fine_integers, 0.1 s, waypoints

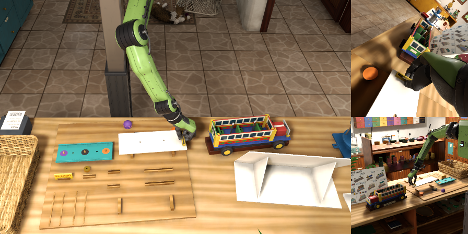R 198 -561 105, -12 -1 -99, 99 4 -12, 9, tips 14 36 124, 24 58 125, 7 61 126, -10 43 56. Base. Camera 61 -1476 1172, 8 69 -72, 100 -6 4
19828,-56129,10520,-21210,-22002,1351,889,1442,3603,12426,2355,5841,12490,696,6143,12594,-993,4284,5646,0,0,0

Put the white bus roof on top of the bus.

20015,-56341,10920,-21199,-21977,1311,0,1768,5982,11435,2217,5038,12188,496,4643,11893,-991,4287,5638,-45,-1,-8
